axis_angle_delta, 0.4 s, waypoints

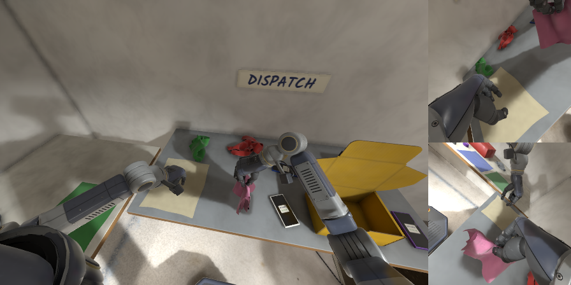R 462 -39 173, 0 1 -100, -6 100 1, 0, tips 15 34 125, 20 48 125, 4 50 125, -12 47 122, -28 49 109. L 432 215 123, 0 0 -100, -97 26 0, 16, tips 15 -26 124, 15 -69 125, 7 -44 74, -10 -40 66, -21 -39 59. Base. Head 10 42. Camera 116 15 684, 73 13 -67, 17 -98 0

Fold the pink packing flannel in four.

right position: 0.0 0.0 0.0; rotation: -0.07 0.99 -0.16 0.3; gripper: 0.0; thumb: 0.1 1.4 -0.4; index: 0.0 -0.6 -0.2; middle: 0.0 -0.2 -0.1; ring: 0.0 0.1 0.0; little: 0.0 0.0 0.0
left position: 0.0 0.0 0.0; gripper: 1.6; thumb: 0.0 0.1 0.1; index: -0.1 0.0 0.0; middle: 0.0 -0.1 -0.1; ring: 0.0 0.0 0.0; little: 0.1 0.0 0.0
base: 0.1 0.0 0.0
